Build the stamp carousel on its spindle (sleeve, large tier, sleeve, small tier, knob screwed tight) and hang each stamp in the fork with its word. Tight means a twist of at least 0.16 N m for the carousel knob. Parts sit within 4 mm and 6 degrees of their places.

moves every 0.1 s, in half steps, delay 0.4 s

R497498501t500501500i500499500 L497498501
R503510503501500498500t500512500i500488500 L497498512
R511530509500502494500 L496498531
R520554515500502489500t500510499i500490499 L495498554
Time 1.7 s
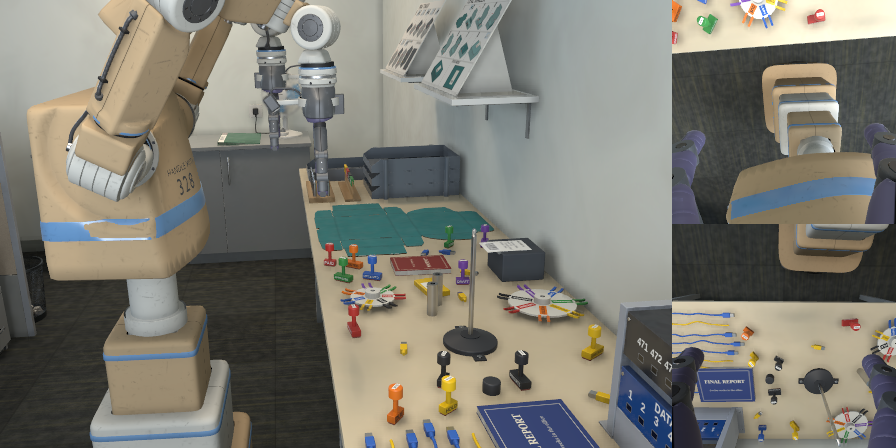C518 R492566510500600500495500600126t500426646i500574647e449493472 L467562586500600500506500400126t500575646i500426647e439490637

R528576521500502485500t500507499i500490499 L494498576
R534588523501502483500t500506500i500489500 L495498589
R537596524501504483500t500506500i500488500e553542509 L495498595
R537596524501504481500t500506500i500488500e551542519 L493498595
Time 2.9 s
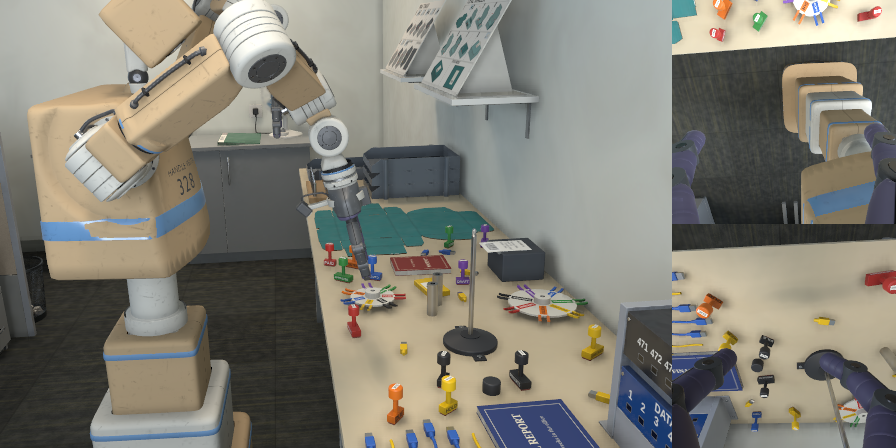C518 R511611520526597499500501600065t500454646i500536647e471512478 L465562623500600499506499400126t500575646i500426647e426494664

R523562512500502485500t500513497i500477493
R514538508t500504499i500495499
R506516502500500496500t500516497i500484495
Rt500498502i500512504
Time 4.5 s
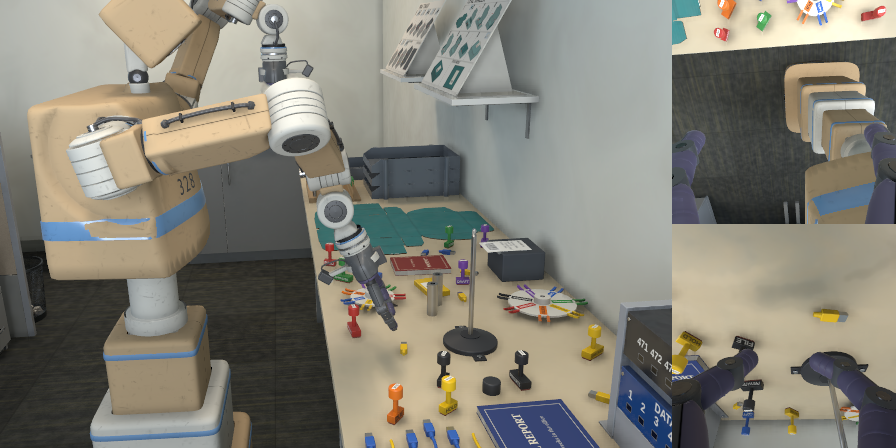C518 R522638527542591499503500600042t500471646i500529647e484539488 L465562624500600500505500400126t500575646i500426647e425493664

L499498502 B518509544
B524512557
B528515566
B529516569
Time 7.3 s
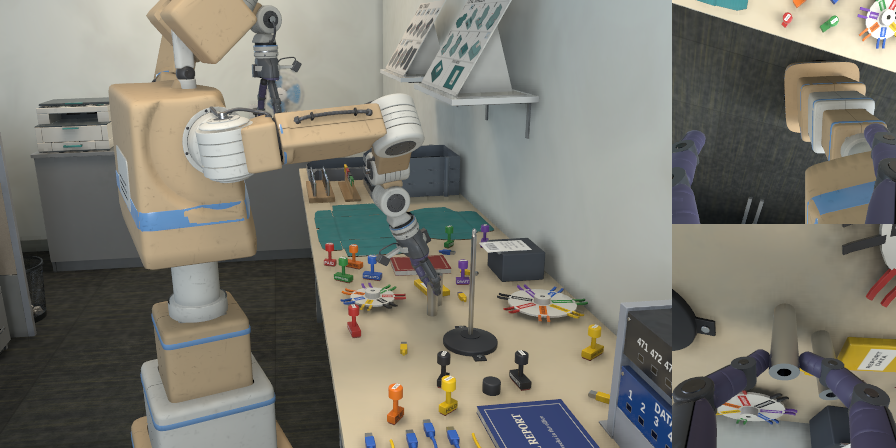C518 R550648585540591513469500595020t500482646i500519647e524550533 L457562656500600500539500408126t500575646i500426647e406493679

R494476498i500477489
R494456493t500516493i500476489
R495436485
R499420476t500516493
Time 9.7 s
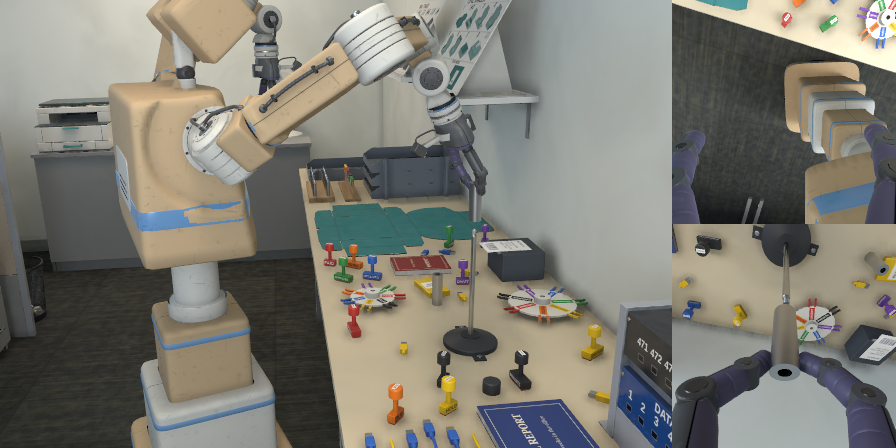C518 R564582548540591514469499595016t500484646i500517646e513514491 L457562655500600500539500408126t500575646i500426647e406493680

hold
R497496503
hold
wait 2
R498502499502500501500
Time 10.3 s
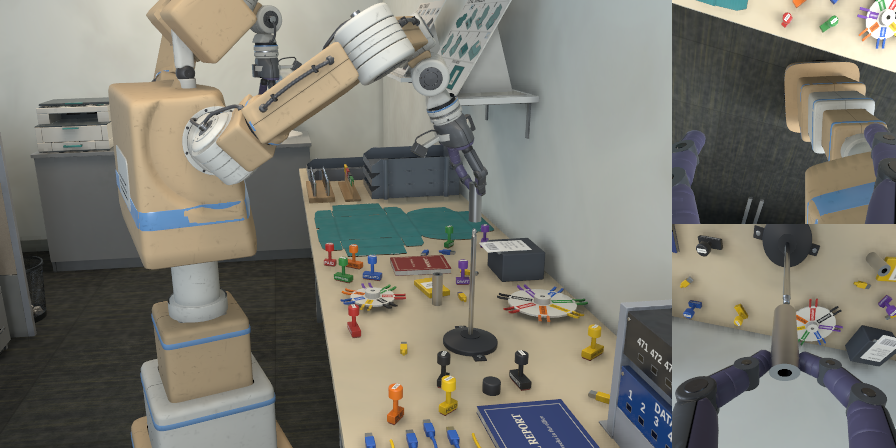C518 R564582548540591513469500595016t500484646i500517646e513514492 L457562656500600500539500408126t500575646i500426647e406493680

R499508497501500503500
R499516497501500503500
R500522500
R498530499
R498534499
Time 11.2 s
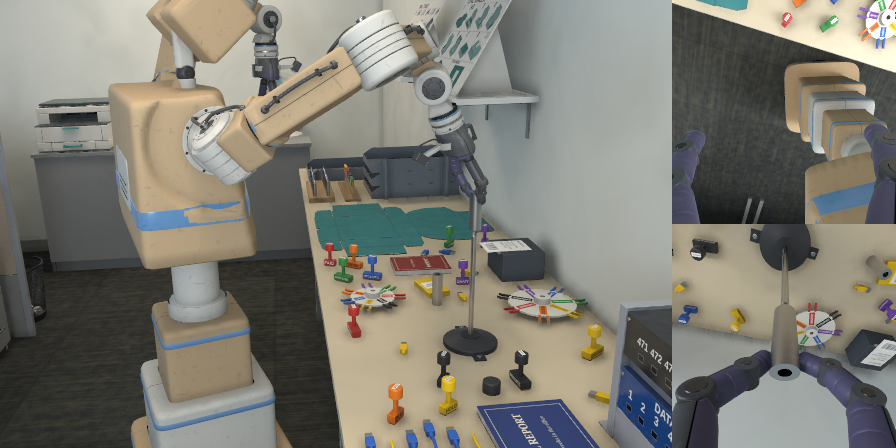C518 R565588549538591514469499595016t500484646i500517646e514517492 L457562656500600500539500408126t500575646i500426647e406493680

R496582500
R496582498
R498582499
R498582499
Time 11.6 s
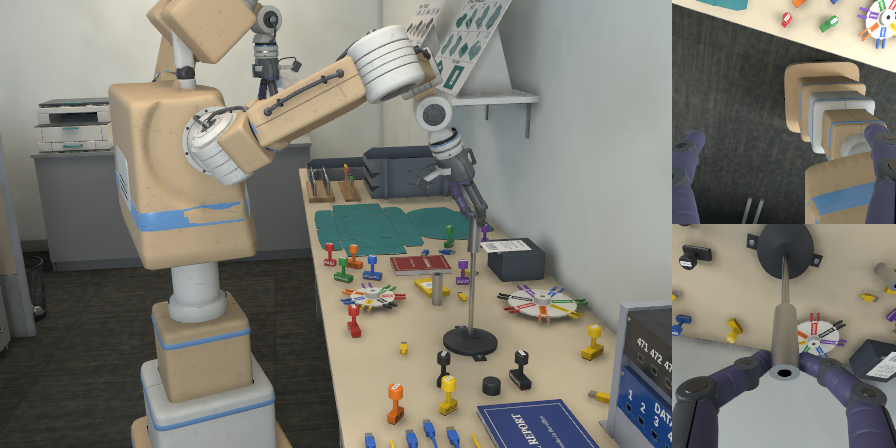C518 R565598549539591513469499595016t500484646i500517646e517522492 L457562656500600500539500408126t500575646i500426647e406493679

R498584499
R498582499
R498576499
R498566499
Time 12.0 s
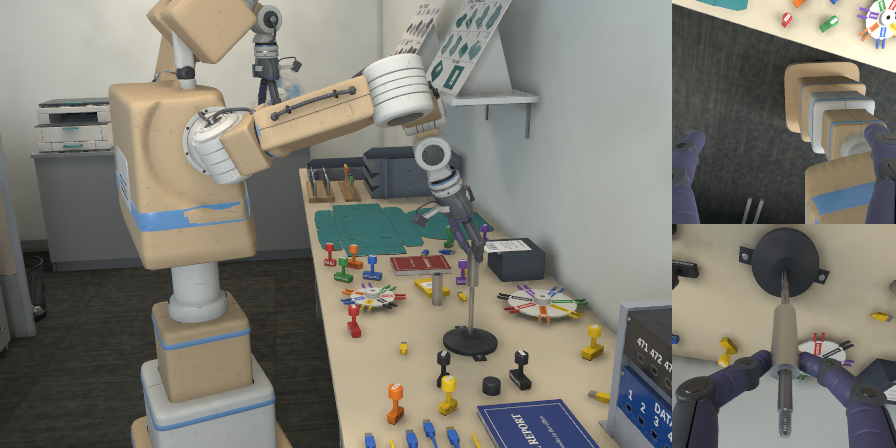C518 R565618549538591513469499595016t500484646i500517646e522532493 L457562656500600500539500408126t500575646i500426647e406493679

R498548499
R496528498
hold
R498500499
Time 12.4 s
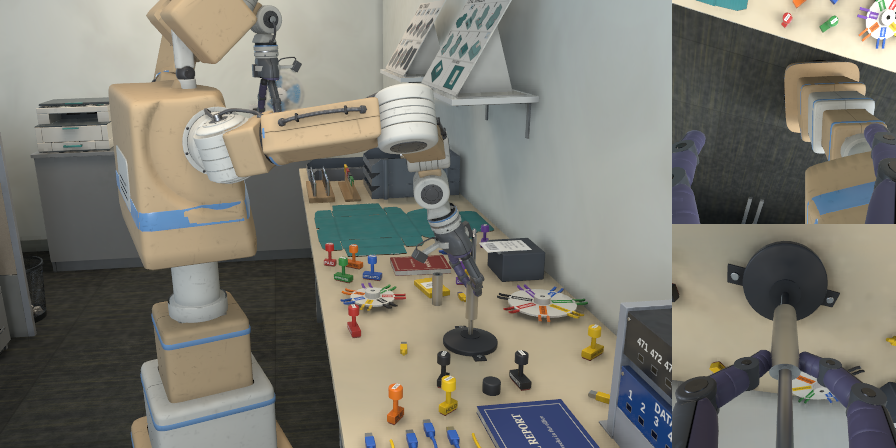C518 R565635549538591513469499595016t500484646i500517646e525543495 L457562656500600500539500408126t500575646i500426647e406493679

hold
hold
R498498499t500512496i500482493
R498496499t500504499i500493498
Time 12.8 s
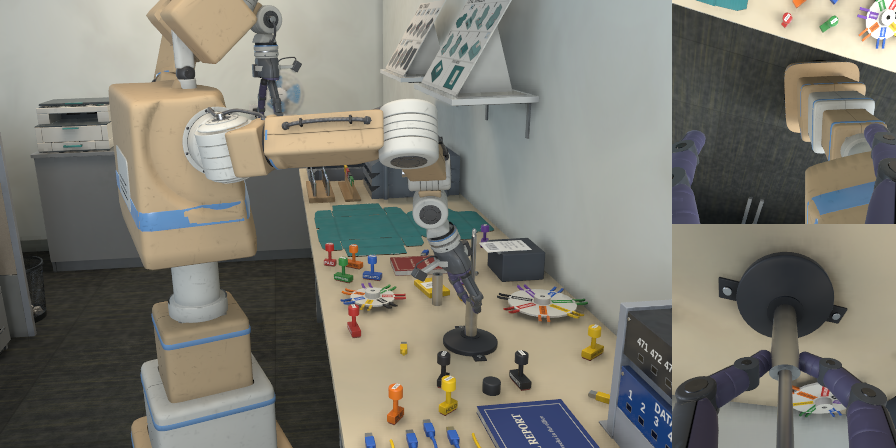C518 R565643549539591513469499595016t500484646i500517646e526547495 L457562656500600500539500408126t500575646i500426647e406493679

Rt500499500i500501500
Rt500497500i500503500
Rt500495500i500504500
Rt500489500i500510500
Rt500491500
Ri500505500
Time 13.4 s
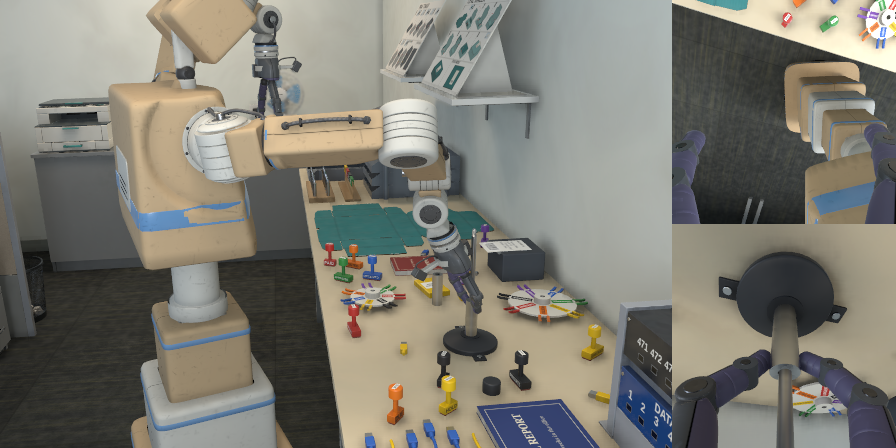C518 R565643549539591514469499595019t500483646i500518647e526547495 L457562656500600500539500408126t500575646i500426647e406493679

R496494500t500499500
R492486499
R486478496
R474470495
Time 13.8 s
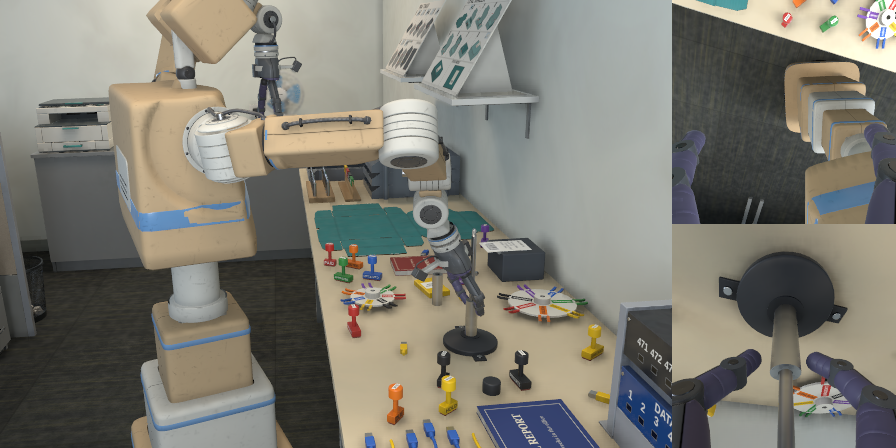C518 R565643549539591514469499595038t500472646i500527647e526547495 L457562656500600500539500408126t500575646i500426647e406493679

R459468494t500496500i500503500
R444474494
R433484494i500503500
R441492495
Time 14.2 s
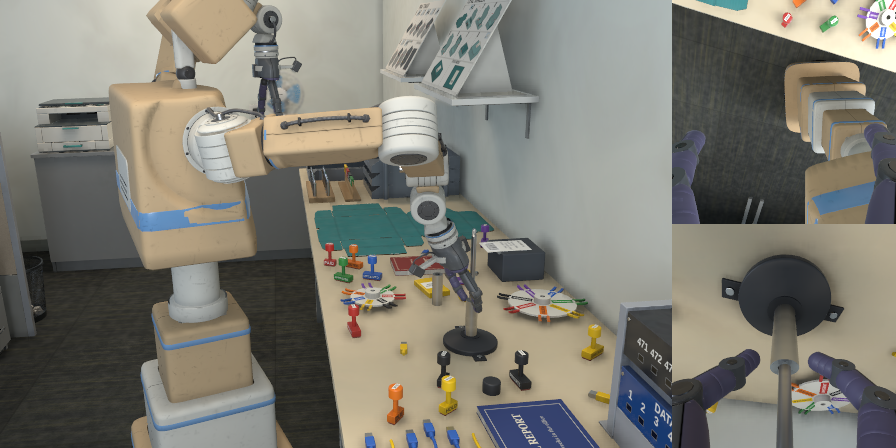C518 R563640548539591514469499595039t500472646i500528647e525546494 L457562656500600500539500408126t500575646i500426647e406493679

R453496498
R472498499
R487498499
hold
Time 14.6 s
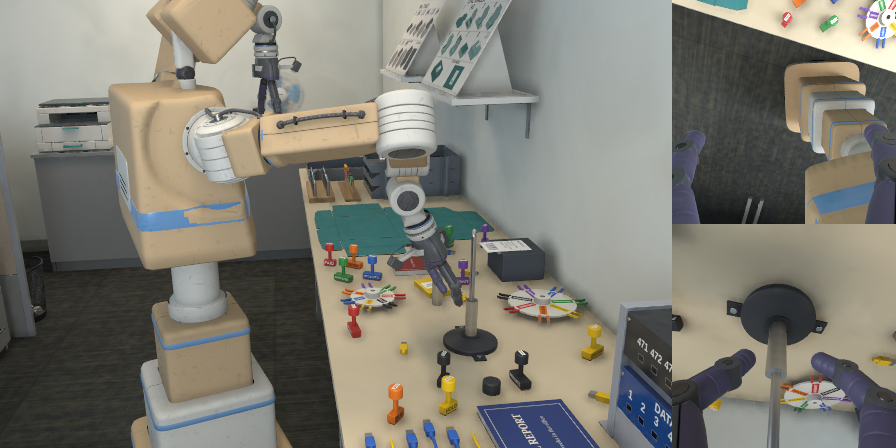C518 R551636547539591514469499595046t500468646i500530647e524543491 L457562656500600500539500408126t500575646i500426647e406493679

hold
B500501505
B499502517
B497504535
B495505551
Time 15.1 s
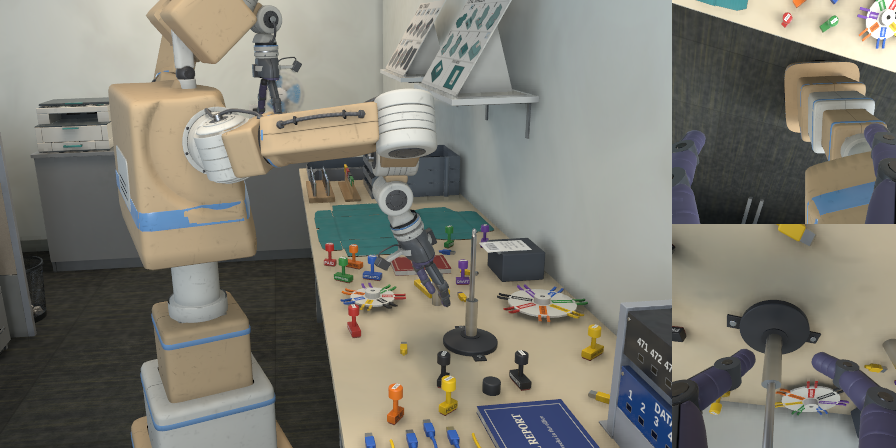C518 R547636546539591514469499595046t500468646i500531647e524543491 L457562656500600500539500408126t500575646i500426647e406493679

B493507562
B493507566
B493507563
B494506556
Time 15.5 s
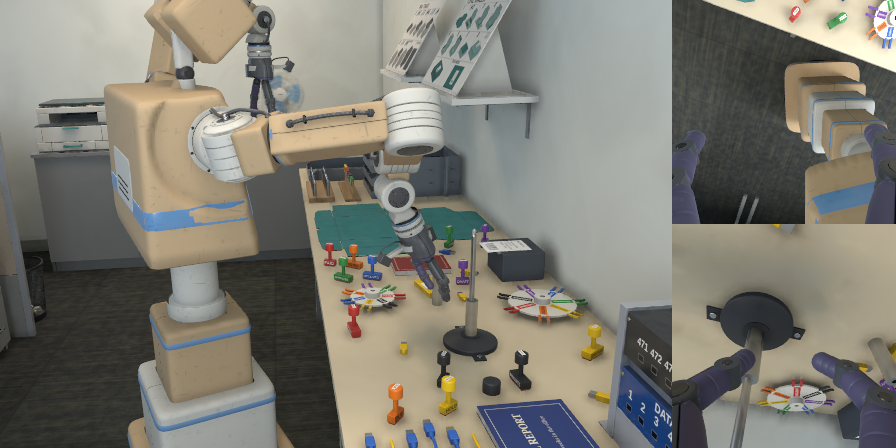C518 R548636555537591516463499593046t500468646i500531647e527543497 L451562658500600500546500411126t500575646i500426647e400493679

B496505544
B498503526
B499501514
B500501516
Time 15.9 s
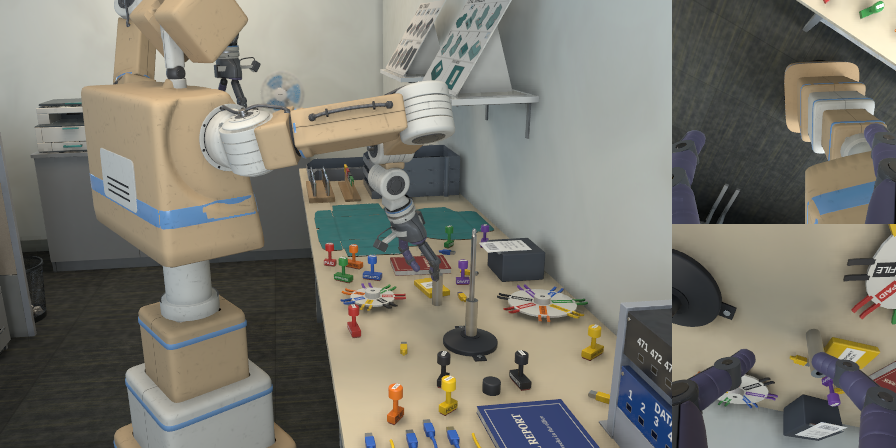C518 R544636580534591523446499584046t500468646i500531647e535543519 L430562664500600500561500421126t500575646i500426647e377493675

B501501532
B502502548
B502503561
B502504566
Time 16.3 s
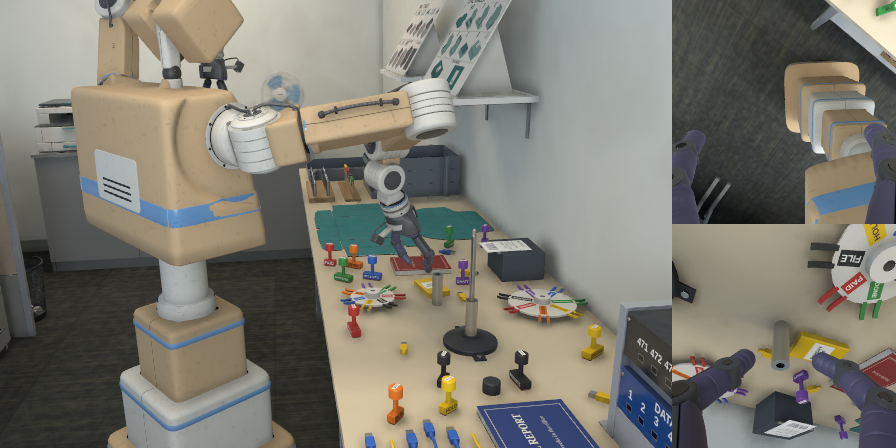C518 R542636590532591525440499580046t500468646i500531647e538543530 L422562665500600500567500426126t500575646i500426647e366493671

B502503566
B502503557
B502502545
B501501529
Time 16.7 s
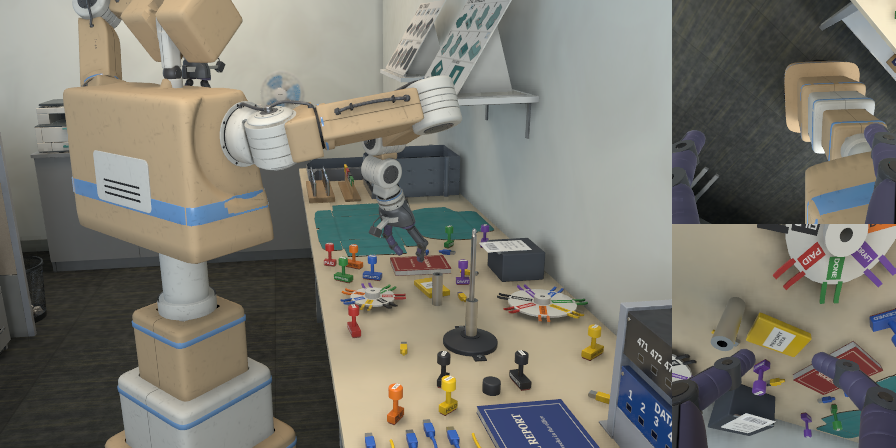C518 R539636610528591530429499571046t500468646i500531647e542543547 L409562666500600500577500436126t500575646i500426647e355493666

hold
hold
hold
hold
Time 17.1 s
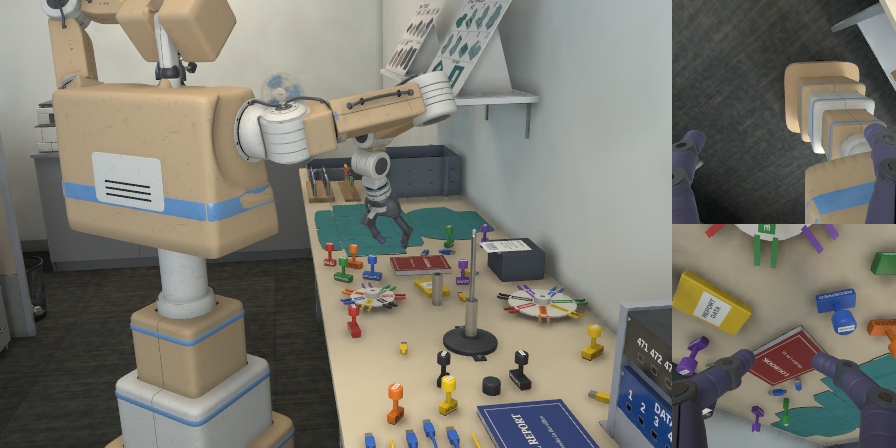C518 R531636630523591533419499559046t500468646i500531647e545543570 L395562666500600500586500449126t500575646i500426647e340493656

hold
R516500487500502500500
R539502475500506500500
R563506459500508500500
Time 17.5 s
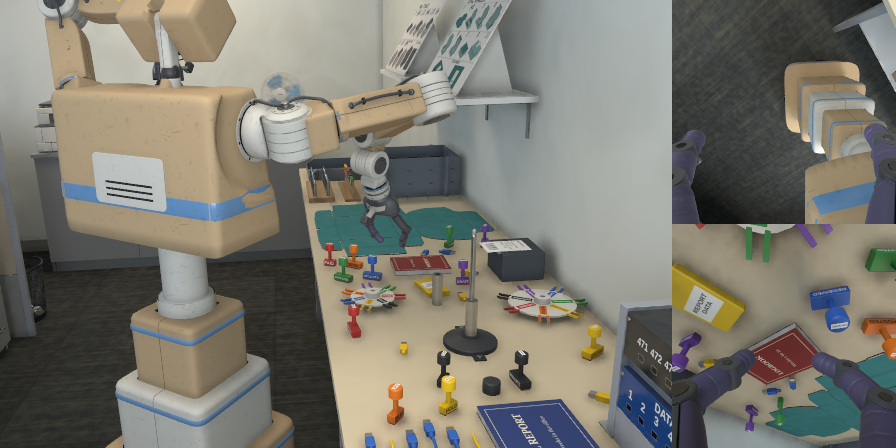C518 R531636631523591534419499558046t500468646i500531647e545543573 L394562665500600500586500449126t500575646i500426647e338493654

R579508451501510498500
R589510444501512498500e517530412
R591512443501514498500e511526418
R594512442501514498500
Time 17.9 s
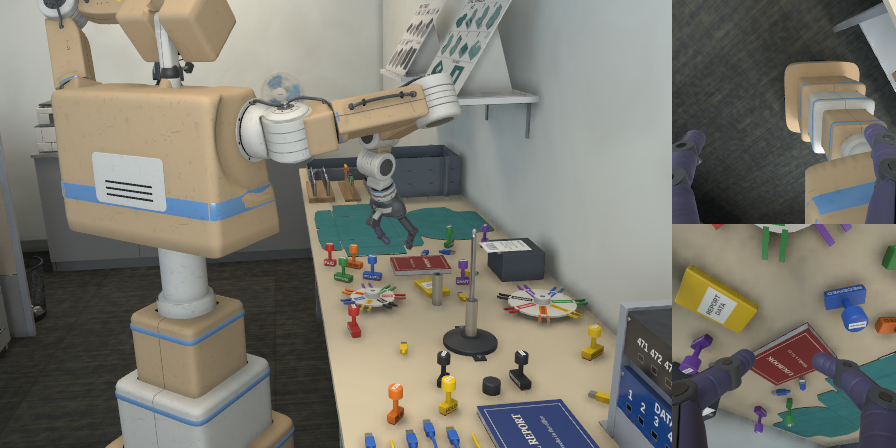C518 R536636628524591533420499560046t500468646i500531647e547544569 L394562666500600500586500449126t500575646i500426647e338493654

R593510444501514498500
R590510445501514498500
R590510445501514498500
R590508445499512497500
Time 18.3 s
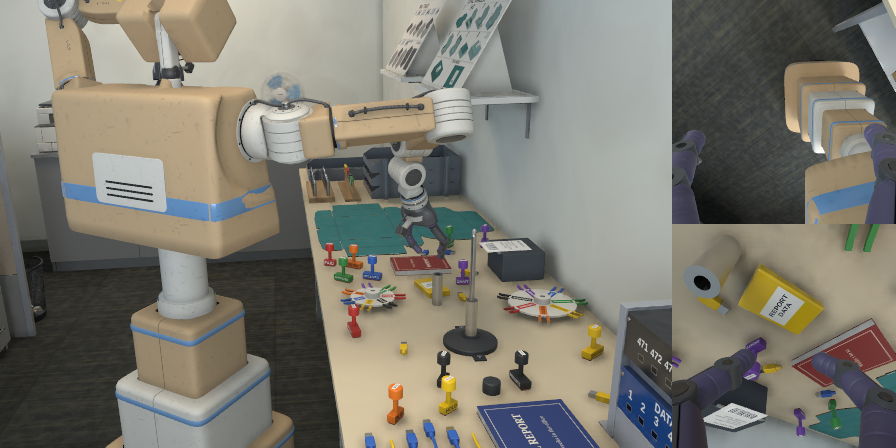C518 R553639618526591531425499566046t500468646i500531647e550549551 L394562665500600500586500449126t500575646i500426647e338493654

R591508443499512497500
R591510443501514498500
R591510443500514500500
R590510445500514500500
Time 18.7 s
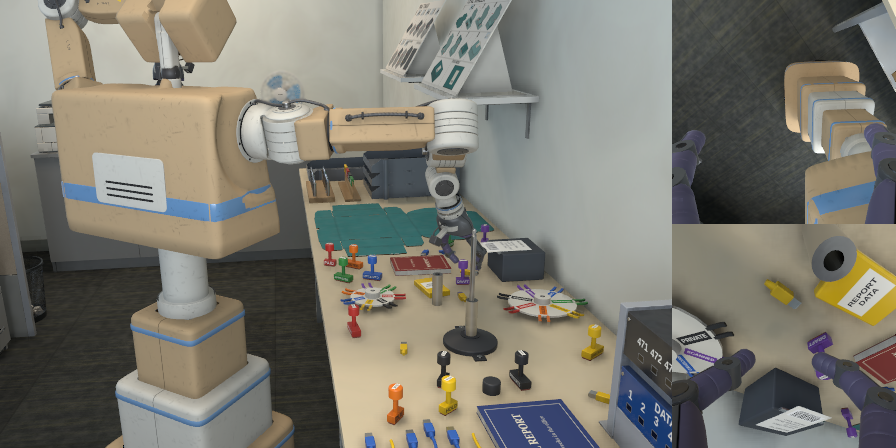C518 R575642605530591529433499574046t500468646i500531647e550552538 L394562665500600500586500449126t500575646i500426647e338493654

R587508448501512498500
R568506457499510497500
R548502468499508497500
R524498484
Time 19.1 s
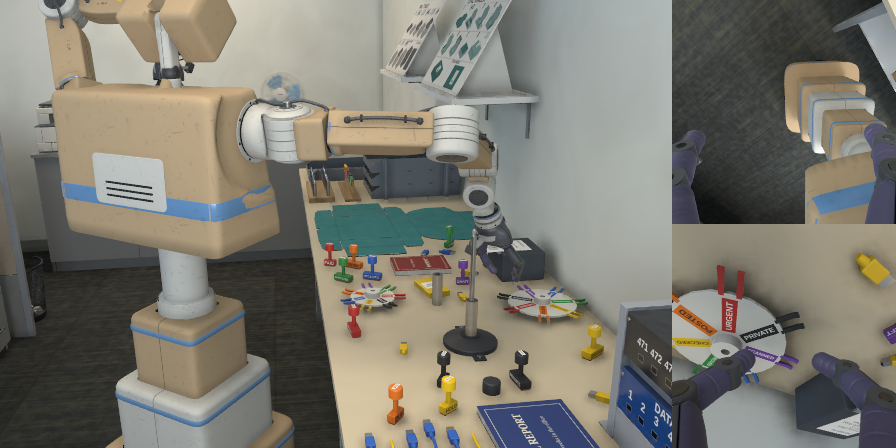C518 R592645595532591526439499579046t500468646i500531647e549554533 L394562665500600500586500449126t500575646i500426647e338493654

hold
hold
hold
R498496499
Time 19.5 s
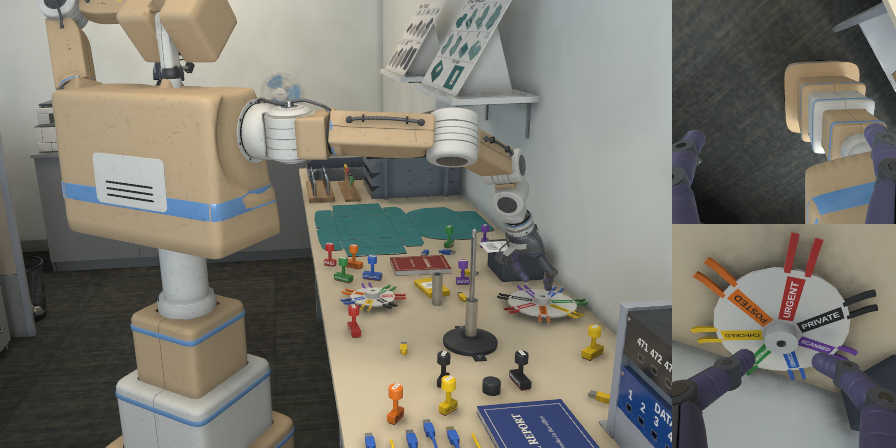C518 R609647586535591523445500584046t500468646i500531647e550556535 L394562665500600500586500449126t500575646i500426647e338493654

hold
R499502502
R502512505
R505524509
R511534511
R511536509501502498500t500505500i500495500
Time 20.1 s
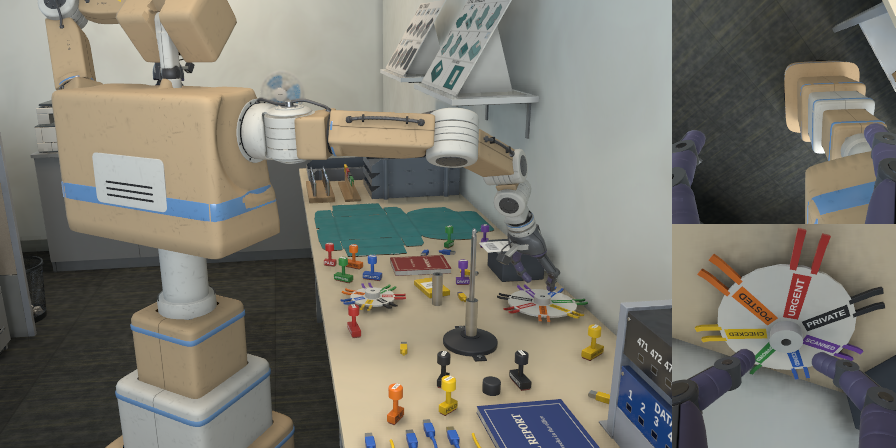C518 R609647586535591523445500584046t500468646i500531647e550556535 L394562665500600500586500449126t500575646i500426647e338493654

R510530508
R507518505t500505500i500495500
R501506503t500505500i500495500
R498498499500500500500t500505500i500495500
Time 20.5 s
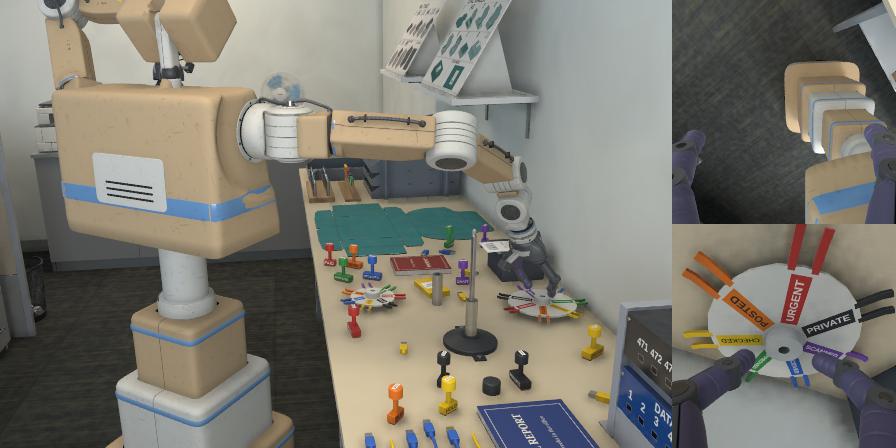C518 R611652588535591523445500584046t500468646i500531647e550559540 L394562665500600500586500449126t500575646i500426647e338493654

Rt500505500i500495500
Rt500501500i500499500
Rt500508497i500488496
Rt500515494i500477491
